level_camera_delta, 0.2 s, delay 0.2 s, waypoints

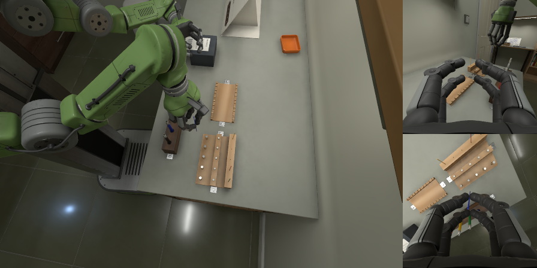R -56 506 245, 12 99 -9, -66 1 -75, 0, tips 18 -8 147, 18 7 147, -18 7 146, -18 -7 147. L -52 527 551, 44 0 -90, -90 0 -44, 18, tips 18 17 147, 18 -17 147, -18 -17 147, -18 17 146. Base. Camera 716, -4 93 37, 100 5 0

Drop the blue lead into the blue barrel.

R430490540500500501501t500503499i500497500m500498500r500502500 L500500500500500500499t500500500i500500500m500500500r500501501 B500500500
